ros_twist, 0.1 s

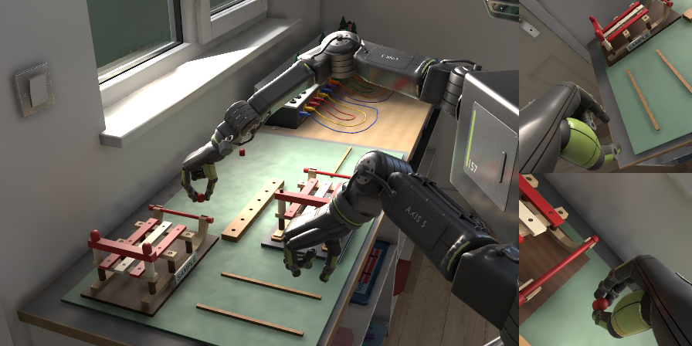R 612 -355 80, 1 0 -100, 96 -27 1, 10, tips 15 33 124, 24 59 126, 6 57 126, -10 40 59, -21 40 53. L 442 118 187, 0 0 -100, -91 41 0, 17, tips 15 -24 124, 15 -70 126, 6 -44 74, -10 -40 66, -21 -40 59. Base. Camera 602 870 763, -10 -88 -46, -99 12 -2

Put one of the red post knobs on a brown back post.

right_twist: {linear: {x: -0.187, y: 0.109, z: 0.105}, angular: {x: 0.00, y: -0.04, z: 0.56}}
right_gripper: {position: 0.000}
right_thumb: {thumb_x: 0.000, thumb_y: 0.000, thumb_z: 0.000}
right_index: {index_x: 0.000, index_y: 0.000, index_z: 0.000}
right_middle: {middle_x: 0.000, middle_y: 0.000, middle_z: 0.000}
right_ring: {ring_x: 0.000, ring_y: 0.000, ring_z: 0.000}
right_little: {little_x: -0.003, little_y: 0.008, little_z: -0.010}
left_twist: {linear: {x: 0.000, y: 0.000, z: 0.000}, angular: {x: 0.00, y: 0.00, z: 0.00}}
left_gripper: {position: 0.018}
left_thumb: {thumb_x: 0.000, thumb_y: 0.000, thumb_z: 0.000}
left_index: {index_x: 0.000, index_y: 0.000, index_z: 0.000}
left_middle: {middle_x: 0.000, middle_y: 0.000, middle_z: 0.000}
left_ring: {ring_x: 0.000, ring_y: 0.000, ring_z: 0.000}
left_little: {little_x: 0.000, little_y: 0.000, little_z: 0.000}
cmd_vel: {linear: {x: 0.000, y: 0.000}, angular: {z: 0.00}}
